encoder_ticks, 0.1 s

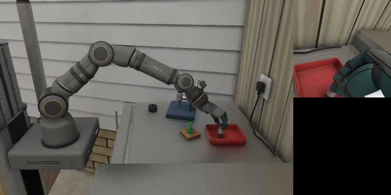R joints -16 42 -22 77 -14 21 76, 692 -23 60, 38 24 -89, 61 -79 5, 4, tips 13 30 105, 18 47 106, 3 46 104. Torso joints 475. Base. Camera 423 -787 501, -2 92 -39, 100 1 -1
1867,2524,1792,2920,1892,2292,2917,4,13,30,105,18,47,106,3,46,104,475,0,0,2048

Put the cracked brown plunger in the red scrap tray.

1863,2526,1788,2919,1891,2294,2921,0,15,39,102,17,40,103,3,45,104,475,0,0,2048
